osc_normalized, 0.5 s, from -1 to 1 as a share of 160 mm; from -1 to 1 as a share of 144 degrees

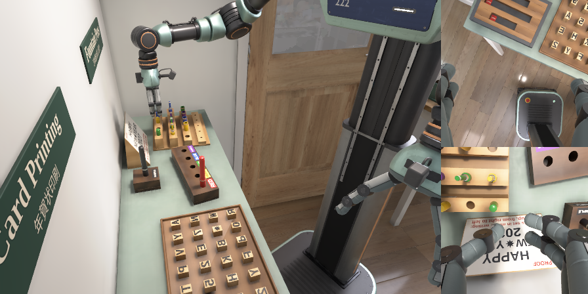R 432 -509 173, 2 7 -100, 35 93 7, 23, tips 0 -20 145, 12 19 146, -12 19 146. L 402 264 268, 37 0 -93, 0 -100 0, 126, tips 0 75 145, 12 -74 147, -12 -74 147. Base. Camera 774 346 625, -49 -67 -56, -81 59 0

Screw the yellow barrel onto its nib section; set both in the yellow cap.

[0.014, -0.356, -0.013, 0.004, -0.002, 0.168, 0.64, 0.000, 0.000, 0.000, 0.000, 0.000, 0.000, 0.000, 0.000, 0.000, 0.000, 0.000, 0.000, 0.000, 0.000, 0.000, -1.00, 0.000, 0.000, 0.000, 0.000, 0.000, 0.000, 0.000, 0.000, 0.000, 0.000, 0.000, 0.000]
